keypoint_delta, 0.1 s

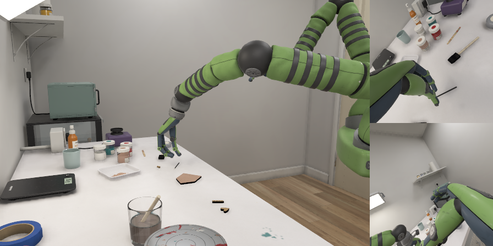R 241 22 1370, -80 30 -52, -60 -36 71, 118, tips 15 -28 141, 23 110 144, 6 110 144. L -42 338 1206, 26 96 -7, 95 -27 -17, 14, tips 15 -26 146, 23 -56 144, 6 -55 144. Camera 400, 0 17 98, 100 1 0

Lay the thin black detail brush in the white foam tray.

R500500500500500500500500500 L502510512504500501495502506t500501500i500500500m500499500
